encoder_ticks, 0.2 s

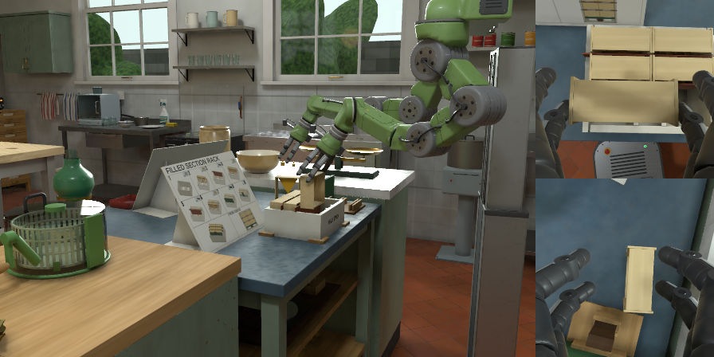R joints 30 25 51 21 42 -85 75, 689 -466 200, 51 4 -86, 13 -99 3, 62, tips 18 -39 147, 18 39 147, -18 39 146, -18 -39 147. L joints -38 -47 92 65 13 -96 147, 470 -21 217, 54 -8 -84, -15 -99 0, 125, tips 18 71 147, 18 -71 146, -18 -60 149, -18 59 149. Torso joints 826. Base. Camera 81 1676 520, 30 -94 -18, -95 -31 0
2391,2336,2630,2283,2530,1084,2898,62,18,-39,147,18,39,147,-18,39,146,-18,-39,147,1614,1509,3090,2786,2194,959,3724,125,18,71,147,18,-71,146,-18,-60,149,-18,59,149,826,0,0,2048

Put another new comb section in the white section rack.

2402,2439,2501,2236,2498,1161,2892,62,18,-39,147,18,39,147,-18,39,146,-18,-39,147,1616,1506,3088,2790,2195,965,3720,126,18,71,147,18,-71,146,-18,-39,151,-18,38,151,826,0,0,2048
